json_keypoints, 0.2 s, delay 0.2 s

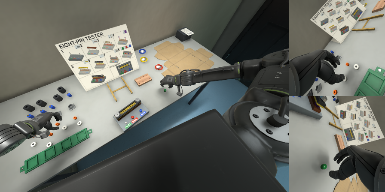R 442 -336 857, 19 -22 -96, 77 64 0, 31, tips 12 17 105, 20 61 105, 5 60 105, -8 34 55, -18 33 50. L 414 295 936, 0 0 -100, -98 20 0, 28, tips 13 -19 104, 20 -60 105, 5 -60 106, -8 -34 55, -18 -33 50. Base. Camera 114 -27 1437, 47 -21 -86, -40 -92 0
{"right": {"points": [418.8, -308.8, 971.6, 422.5, -351.8, 856.8, 461.3, -319.2, 857.0], "thumb": [12.4, 17.5, 104.8], "index": [19.6, 61.0, 105.3], "middle": [5.0, 60.5, 105.4], "ring": [-8.5, 34.3, 55.3], "little": [-17.6, 33.1, 50.1]}, "left": {"points": [413.8, 295.4, 1055.8, 390.5, 299.9, 935.7, 437.6, 290.3, 935.8], "thumb": [13.0, -19.1, 104.1], "index": [20.0, -59.6, 105.0], "middle": [5.0, -59.8, 105.7], "ring": [-8.4, -33.7, 55.3], "little": [-17.6, -33.1, 50.1]}, "base": [0.0, 0.0, 0.000]}

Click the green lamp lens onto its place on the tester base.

{"right": {"points": [418.0, -307.9, 948.8, 421.8, -350.8, 834.0, 460.4, -318.3, 834.2], "thumb": [12.6, 17.4, 104.8], "index": [19.5, 61.1, 105.3], "middle": [4.9, 60.4, 105.5], "little": [-18.2, 33.2, 49.5]}, "left": {"points": [413.7, 295.4, 1055.8, 390.3, 299.8, 935.7, 437.6, 290.2, 935.8], "thumb": [12.9, -18.9, 104.1], "index": [20.2, -60.3, 105.0], "middle": [5.1, -60.7, 105.6], "little": [-18.2, -33.2, 49.4]}}
